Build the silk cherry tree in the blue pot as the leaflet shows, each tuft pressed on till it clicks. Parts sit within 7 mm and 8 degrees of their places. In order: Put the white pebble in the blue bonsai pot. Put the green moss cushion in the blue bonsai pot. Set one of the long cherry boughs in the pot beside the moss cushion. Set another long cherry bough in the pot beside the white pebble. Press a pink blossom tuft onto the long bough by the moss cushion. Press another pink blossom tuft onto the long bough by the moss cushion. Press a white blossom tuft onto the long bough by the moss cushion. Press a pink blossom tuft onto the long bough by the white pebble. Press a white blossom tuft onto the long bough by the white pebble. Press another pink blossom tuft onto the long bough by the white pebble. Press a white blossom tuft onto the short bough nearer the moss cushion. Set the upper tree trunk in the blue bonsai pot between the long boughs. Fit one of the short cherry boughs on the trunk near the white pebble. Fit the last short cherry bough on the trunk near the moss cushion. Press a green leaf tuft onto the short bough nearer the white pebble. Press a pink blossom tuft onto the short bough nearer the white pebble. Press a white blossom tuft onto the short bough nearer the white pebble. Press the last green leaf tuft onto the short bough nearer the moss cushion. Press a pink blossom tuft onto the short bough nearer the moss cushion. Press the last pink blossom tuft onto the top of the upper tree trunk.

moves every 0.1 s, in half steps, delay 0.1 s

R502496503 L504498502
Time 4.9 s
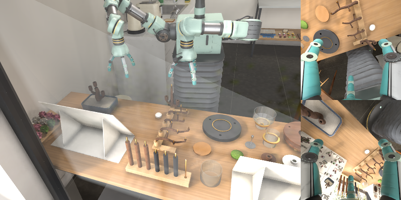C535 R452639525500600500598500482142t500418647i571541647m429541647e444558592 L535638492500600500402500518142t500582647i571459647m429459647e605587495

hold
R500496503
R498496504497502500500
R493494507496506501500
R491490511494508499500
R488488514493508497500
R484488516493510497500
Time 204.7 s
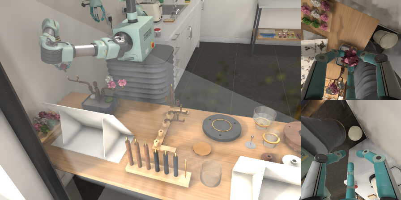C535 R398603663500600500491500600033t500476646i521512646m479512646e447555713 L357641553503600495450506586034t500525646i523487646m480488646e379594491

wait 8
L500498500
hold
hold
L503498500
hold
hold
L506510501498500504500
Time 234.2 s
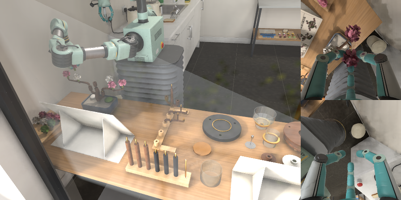C535 R414603659500600500491500600033t500476646i521512646m479512646e463555708 L370642556505600500423504563033t500524646i521488646m477487646e389600491

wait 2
L504510499
L505524497498500501500
L507532495
L505530497t500485494i477510489m523511488
L504524499
L504520502
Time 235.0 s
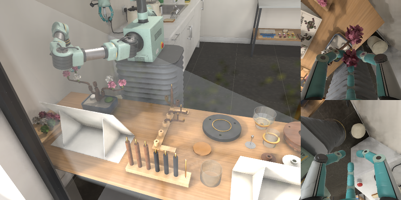C535 R414603659500600500491500600033t500476646i521512646m479512646e463555708 L371647555505600499423504563033t500524646i521488646m477487646e390603490

L504516502
L504514502
L503508500
hold
hold
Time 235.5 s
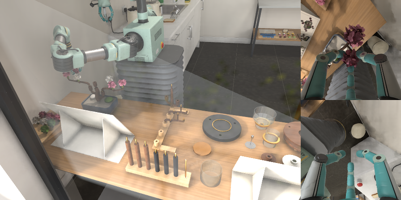C535 R414603659500600500491500600033t500476646i521512646m479512646e463555708 L371651555505600499423504563033t500523646i521487646m478487646e389605490

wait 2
L503504500
L503510500
L503514500
L503514500
hold
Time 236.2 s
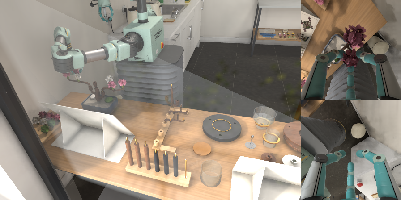C535 R414603659500600500491500600033t500476646i521512646m479512646e463555708 L371653555505600499423504563033t500523646i521487646m478487646e389606490

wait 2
Lt500489496i482508492m517509492
L506500498t500496499i494503498m506503498
Lt500501500i501500500m500499500
L504498499t500502500i502499500m499499500
L503496498t500502499i502498500m498498500
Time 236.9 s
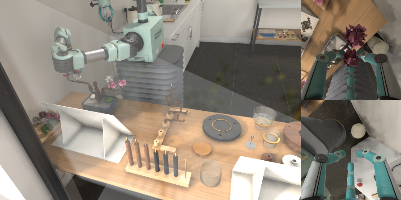C535 R414603659500600500491500600033t500476646i521512646m479512646e463555708 L371654556504600499423504563037t500526647i523488646m476487646e389606490

L503492498t500503500i503497500m497498500
L502478499t500507500i506496500m494496500
L501462502i505497500
L500446503m498499500
L497440500t500501500
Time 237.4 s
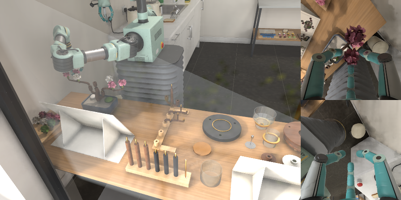C535 R414603659500600500491500600033t500476646i521512646m479512646e463555708 L371650555505600499423504563051t500533646i529483647m470483646e389605490

L485440486500498500500
L470446472
L448466451498496501500
L430490437500496503500
L418516426500494503500
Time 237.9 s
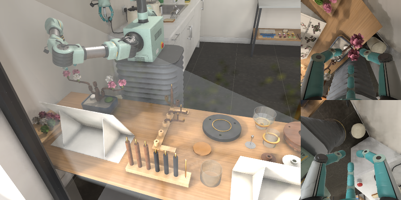C535 R414603659500600500491500600033t500476646i521512646m479512646e463555708 L364639549505600499422504562051t500534646i529483647m471483646e391598489

L414532421500494503500
L415544423500492503500
L416550425500492503500
L419558428501492504500
L420560429499494506500
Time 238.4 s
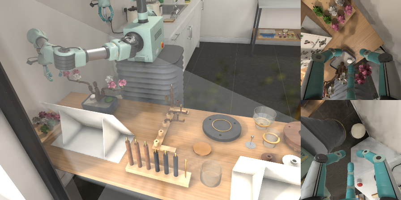C535 R414603659500600500491500600033t500476646i521512646m479512646e463555708 L344648532504600500418503558051t500534646i529483647m471483646e394601485

L423566430499494506500
L426568430498494504500
L428572434500492503500
L427574436500492503500
L430578440499494506500
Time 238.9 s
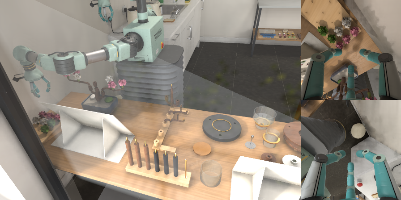C535 R414603659500600500491500600033t500476646i521512646m479512646e463555708 L327664515502600500415502553051t500534646i529483647m471483646e391608487

L436578445499494506500
L447574454
L458566466500496503500
L472552478
L485538489500498503500
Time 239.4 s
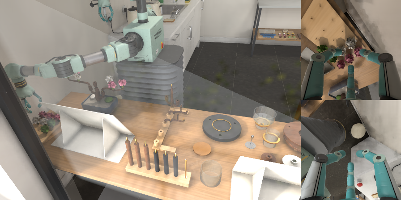C535 R414603659500600500491500600033t500476646i521512646m479512646e463555709 L314681504501600500413501550051t500534646i529483647m471483646e384616496

L495522496
L500512500
hold
hold
hold
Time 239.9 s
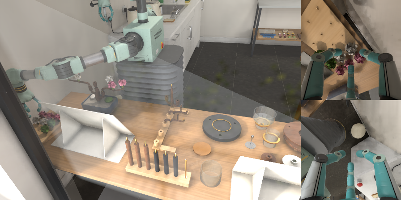C535 R414603659500600500491500600033t500476646i521512646m479512646e463555709 L312686502500600500413500549051t500534646i529483647m471483646e383620499

hold
hold
L506496501
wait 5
L504496502
hold
hold
L504514502t500499500i498501500m502501500
L504534502t500495499i494504498m506503499
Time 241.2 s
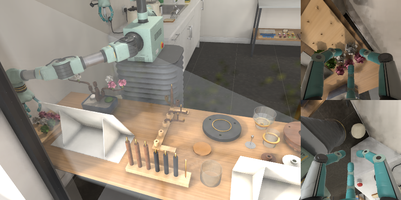C535 R414603659500600500491500600033t500476646i521512646m479512646e463555709 L312686502500600500413500549051t500534646i529483647m471483646e383620499

L502554503t500499500i498501500m501500500
L502560503t500496499i495503499m505503499
L502556503t500501501i502499501m499499501
L504544502
L503524500
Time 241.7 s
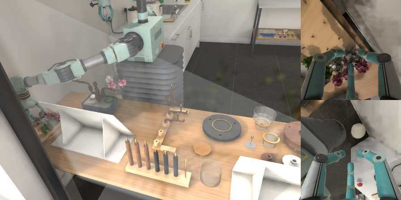C535 R414603659500600500491500600033t500476646i521512646m479512646e463555709 L312699503500600500413500549044t500531646i525485646m474485646e382626501

hold
L504498502
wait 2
Lt500495500i496502500m504502500
Lt500494500m505503500
Lt500494500i496502500
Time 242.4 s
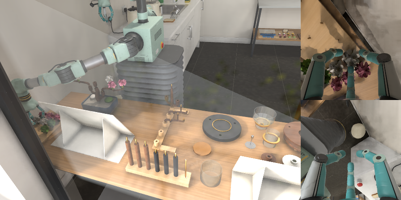C535 R414603659500600500491500600033t500476646i521512646m479512646e463555709 L312701503500600500413500549045t500530647i527485647m474485647e382628502

Lt500494500i496502500m505503500
Lt500498499i499501499m502501499
Lt500496498i494504498m506504497
Lt500494497i492505497m508505496
hold
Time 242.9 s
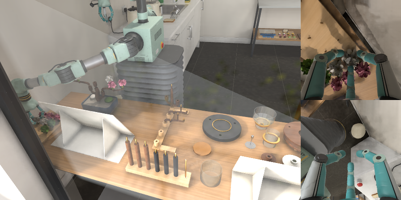C535 R414603659500600500491500600033t500476646i521512646m479512646e463555709 L312701503500600500413500549036t500525647i524487647m478487646e382628502

hold
L504482502t500490496i488507495m512507495
L504468502t500485493i481511490m519511490
L508452504500504500500t500483493i478512489m521512489
L513444508500508500500
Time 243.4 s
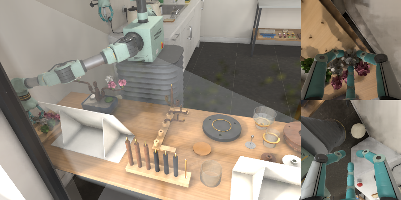C535 R414603659500600500491500600033t500476646i521512646m479512646e463555708 L312699503500600500413500549034t500524646i523487646m479487646e382627502

L522428516500514500500
L531414527500522500500i479513489m521512489
L543400536500528500500
L551394540500534500500
L554392545502538499500
